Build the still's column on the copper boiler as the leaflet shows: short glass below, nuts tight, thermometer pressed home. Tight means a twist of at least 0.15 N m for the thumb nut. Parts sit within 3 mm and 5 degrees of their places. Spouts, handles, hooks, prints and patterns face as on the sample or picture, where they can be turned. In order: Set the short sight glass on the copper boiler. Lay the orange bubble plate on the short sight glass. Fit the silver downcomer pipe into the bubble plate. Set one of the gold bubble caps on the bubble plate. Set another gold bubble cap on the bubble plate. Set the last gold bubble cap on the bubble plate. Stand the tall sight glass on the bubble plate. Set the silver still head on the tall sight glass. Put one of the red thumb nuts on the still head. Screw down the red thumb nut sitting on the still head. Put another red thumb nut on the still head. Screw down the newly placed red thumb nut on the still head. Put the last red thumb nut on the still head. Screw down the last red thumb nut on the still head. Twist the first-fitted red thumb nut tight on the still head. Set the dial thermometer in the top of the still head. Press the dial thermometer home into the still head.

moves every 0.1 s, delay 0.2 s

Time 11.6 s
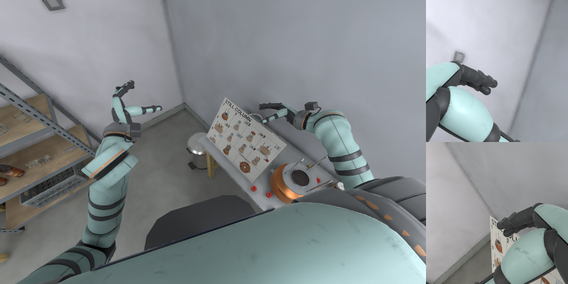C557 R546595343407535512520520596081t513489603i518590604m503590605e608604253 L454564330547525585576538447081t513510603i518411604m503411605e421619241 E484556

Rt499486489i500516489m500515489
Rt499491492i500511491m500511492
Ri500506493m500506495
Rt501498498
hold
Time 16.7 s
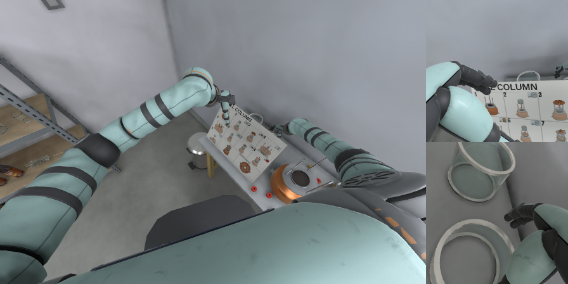C557 R591676372482597483501517598081t513476595i518602596m503603597e602594291 L516593344539591490475500403081t513510603i518411604m503410605e430576292 E484556

R498504498
hold
hold
Rt500502501i500499501m500497502
Rt500508505i500493505m500492506
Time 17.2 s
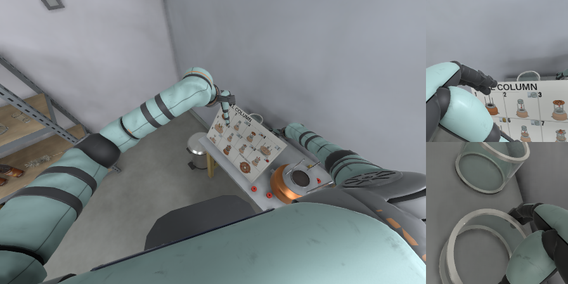C557 R590681371482597483501517599081t513476595i518602596m503603597e598597292 L516593344539591490475500403081t513510603i518411604m503410605e430576292 E484556

Rt500512507i500489507m500488507
R499498498i500488507m500488506
Rt500505503i500499501m500494503
Rt500499499i500498501m500500499
Rt500506501i500494502m500499499
Rt500513503i499488504m500496500
